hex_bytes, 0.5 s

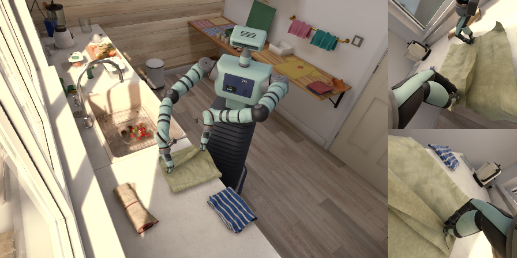R -72 1137 900, -4 100 -2, 42 0 -91, 0, tips 12 30 105, 17 41 105, 3 40 105. L 115 1096 1042, 0 100 -1, 18 1 98, 0, tips 14 -37 103, 17 -48 105, 4 -44 104. Base. Camera 2063, 4 67 74, 100 -6 0

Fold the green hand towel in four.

7ED7DC796800800800FFF800800800800800800800800800800800800800800800FFF800800800800800800800800800800800800
